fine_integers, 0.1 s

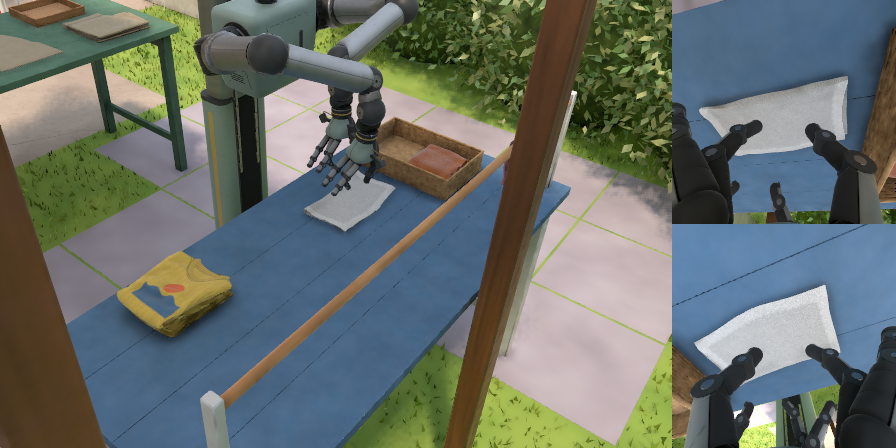R 526 -157 896, -10 -3 -99, -29 -96 6, 50, tips 0 -34 145, 23 102 129, 0 33 147, -23 102 130. L 417 -85 886, 10 -6 -99, 28 96 -3, 50, tips 0 34 145, 23 -102 129, 0 -33 147, -23 -103 129. Base. Camera 1361 -1428 1908, -46 65 -61, 80 60 3
52595,-15729,89577,30634,-4512,-1535,4957,0,-3438,14486,2303,10193,12949,0,3289,14665,-2303,10209,12951,41667,-8482,88631,4285,30058,-652,4958,0,3436,14507,2303,-10249,12907,0,-3293,14691,-2303,-10282,12903,0,0,0

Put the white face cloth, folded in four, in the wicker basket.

53265,-13961,88894,30801,-2568,-1490,5013,0,-3492,14492,2303,10150,12971,0,3347,14669,-2303,10238,12926,41991,-9850,88209,2437,30182,-747,5054,0,3478,14512,2303,-10216,12942,0,-3350,14695,-2303,-10279,12917,20,-21,2
